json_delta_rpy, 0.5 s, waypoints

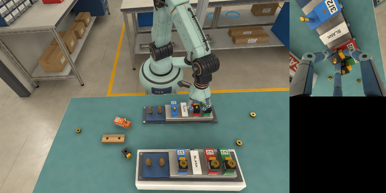R 360 156 92, 0 1 -100, -52 85 1, 33, tips 0 -25 147, 22 12 146, -21 12 146. Base. Camera 857 -22 758, -65 -8 -76, -3 100 -8

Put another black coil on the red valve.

{"arm": {"position": {"x": -0.2, "y": -0.3, "z": -1.3}, "rotation": {"roll": -0.3, "pitch": 0.2, "yaw": 0.0}, "grip": 0.28, "thumb": {"thumb_x": 0.0, "thumb_y": -2.4, "thumb_z": -0.1}, "index": {"index_x": 3.0, "index_y": 2.0, "index_z": 0.0}, "middle": {"middle_x": -4.4, "middle_y": 2.4, "middle_z": 0.4}}}
